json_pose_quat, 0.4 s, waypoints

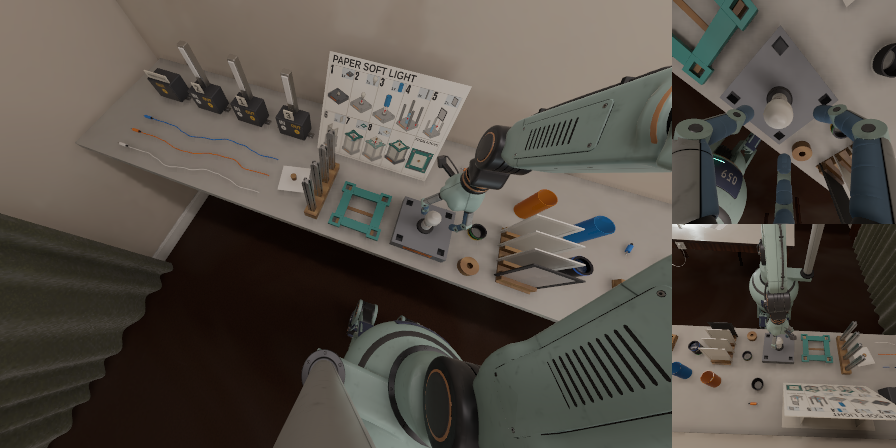R 366 54 145, 1 -1 -100, 30 -96 1, 76, tips 0 -46 146, 40 23 146, -40 23 147. Base. Camera 24 231 702, 34 13 -93, 37 -93 0
{"arm": {"position": [0.366, 0.054, 0.145], "rotation": [0.004, 0.989, 0.150, 0.003], "gripper": 0.076, "thumb": [0.000, -0.046, 0.146], "index": [0.040, 0.023, 0.146], "middle": [-0.040, 0.023, 0.147]}, "base": [0.000, 0.000, 0.000]}

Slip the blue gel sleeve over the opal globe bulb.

{"arm": {"position": [0.413, -0.076, 0.172], "rotation": [0.002, 0.971, 0.241, 0.002], "gripper": 0.077, "thumb": [0.000, -0.047, 0.146], "middle": [-0.041, 0.024, 0.147]}}
